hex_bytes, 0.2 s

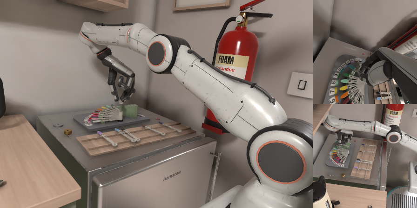R -145 212 919, 0 100 0, 95 0 32, 5, tips 22 53 177, 33 78 178, 9 79 178, -14 61 79, -31 59 72. Base. Camera 321, 3 24 97, 99 -11 0

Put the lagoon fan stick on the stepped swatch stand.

8007FF842800800800FFF800800800800800800800800800800800800800800800800800800
